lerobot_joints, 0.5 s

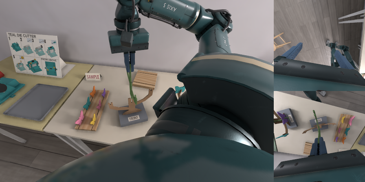R joints 105 76 -77 130 -69 108 -87, 306 -298 329, 0 0 -100, 58 81 1, 4. L joints -1 118 11 93 119 -97 8, 368 475 393, 0 0 -100, 0 -100 0, 110. Torso joints 429. Base. Head -51 47. Camera 80 -62 557, 43 -53 -73, -77 -63 0
{"right_j1.pos": 105.3, "right_j2.pos": 76.4, "right_j3.pos": -76.9, "right_j4.pos": 129.6, "right_j5.pos": -68.6, "right_j6.pos": 108.5, "right_j7.pos": -87.1, "right_grip.pos": 3, "left_j1.pos": -0.8, "left_j2.pos": 118.4, "left_j3.pos": 10.8, "left_j4.pos": 93.4, "left_j5.pos": 119.1, "left_j6.pos": -96.9, "left_j7.pos": 8.3, "left_grip.pos": 100, "t1.pos": 429.5, "forward.pos": 0.0, "left.pos": 0.0, "turn_left.pos": 0.0, "pan.pos": -50.6, "tilt.pos": 47.0}

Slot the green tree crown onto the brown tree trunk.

{"right_j1.pos": 104.0, "right_j2.pos": 76.6, "right_j3.pos": -77.6, "right_j4.pos": 130.4, "right_j5.pos": -70.0, "right_j6.pos": 107.4, "right_j7.pos": -86.5, "right_grip.pos": 0, "left_j1.pos": -0.8, "left_j2.pos": 118.4, "left_j3.pos": 10.8, "left_j4.pos": 93.5, "left_j5.pos": 119.1, "left_j6.pos": -97.0, "left_j7.pos": 8.3, "left_grip.pos": 100, "t1.pos": 429.5, "forward.pos": -0.1, "left.pos": 0.1, "turn_left.pos": 0.0, "pan.pos": -50.5, "tilt.pos": 47.0}
